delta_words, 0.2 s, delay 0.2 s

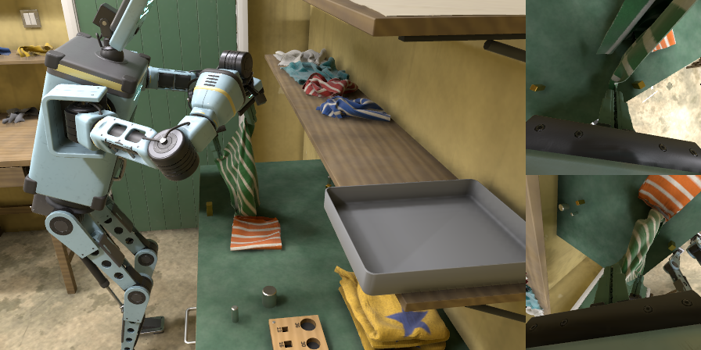R -33 451 1209, 18 89 41, -60 43 -67, 2. L -157 629 1333, 27 90 -34, -54 -15 -83, 2. Base. Camera 1600, 0 47 88, 100 0 0

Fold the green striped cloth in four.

R left 9 up 19 near 47 tipaway 4 cw 6 tipleft 2 close 1 L right 12 up 20 near 12 tipaway 1 cw 9 tipright 4 close 1 B500500500
